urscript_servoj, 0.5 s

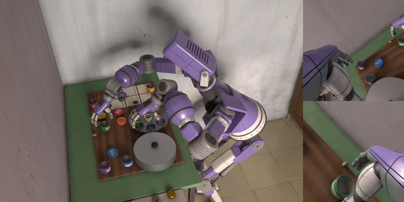R joints 117 34 -80 83 66 -64 31, 663 -103 79, 0 -1 -100, 94 35 0, 83, tips 15 -2 125, 23 96 126, 6 95 126, -10 40 66. L joints 151 55 -76 122 89 -98 66, 452 168 296, 0 0 -100, -100 0 0, 96, tips 15 12 123, 21 -106 124, 4 -106 125, -13 -107 122. Torso joints 327. Base. Camera 572 1262 1396, -10 -74 -67, -98 18 -5
servoj([2.0433, 0.5993, -1.3976, 1.4455, 1.1515, -1.1093, 0.5375]) # right
rq_move(35) # right
set_thumb([0.015, -0.002, 0.125]) # right
set_index([0.023, 0.096, 0.126]) # right
set_middle([0.006, 0.095, 0.126]) # right
set_ring([-0.010, 0.040, 0.066]) # right
servoj([2.6351, 0.9605, -1.3271, 2.1253, 1.5524, -1.7140, 1.1524]) # left
rq_move(0) # left
set_thumb([0.015, 0.012, 0.123]) # left
set_index([0.021, -0.106, 0.124]) # left
set_middle([0.004, -0.106, 0.125]) # left
set_ring([-0.013, -0.107, 0.122]) # left
set_torso([0.327])
set_base([0.000, 0.000, 0.0000])

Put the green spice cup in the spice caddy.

servoj([1.9854, 0.6006, -1.4062, 1.4514, 1.1023, -1.0578, 0.5599]) # right
rq_move(108) # right
set_thumb([0.015, 0.012, 0.125]) # right
set_index([0.023, 0.081, 0.126]) # right
set_middle([0.006, 0.079, 0.126]) # right
